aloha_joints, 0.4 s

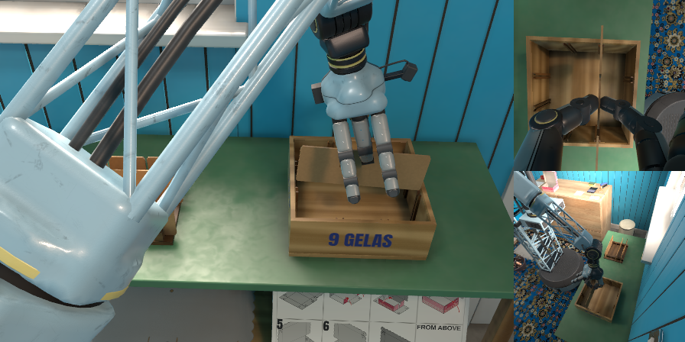R joints 50 50 33 95 -57 48 -163, 689 -407 189, -1 -28 -96, -100 6 -1, 0, tips 0 -12 175, 30 126 156, 0 9 176, -30 126 156. Torso joints 549. Camera -69 -206 773, 77 -1 -64, -1 -100 0
[0.876, 0.866, 0.573, 1.660, -0.997, 0.840, -2.845, 0.00, 0.000, -0.012, 0.175, 0.030, 0.126, 0.156, 0.000, 0.009, 0.176, -0.030, 0.126, 0.156, 0.549]

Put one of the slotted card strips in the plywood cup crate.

[0.875, 0.893, 0.568, 1.657, -1.030, 0.828, -2.821, 0.00, 0.000, -0.003, 0.171, 0.030, 0.127, 0.154, 0.000, -0.005, 0.169, -0.030, 0.127, 0.154, 0.548]
